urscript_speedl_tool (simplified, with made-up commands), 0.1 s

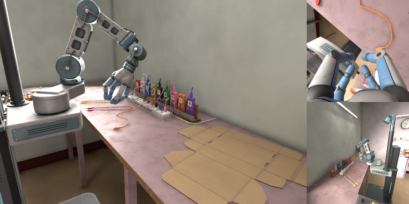R -202 277 939, -50 84 -19, 44 5 -90, 32, tips 0 -25 158, 25 0 158, 0 25 158, -25 0 158. Base. Camera 416, 0 30 95, 100 -1 0

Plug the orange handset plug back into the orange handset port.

speedl(in_tool([0.043, 0.062, 0.039, 0.04, 0.09, 1.17]), a=5)
rq_move(205)
set_thumb([0.000, 0.000, 0.000])
set_index([0.000, 0.000, 0.000])
set_middle([0.000, 0.000, 0.000])
set_ring([0.000, 0.000, 0.000])
set_base([0.000, 0.000, 0.00])
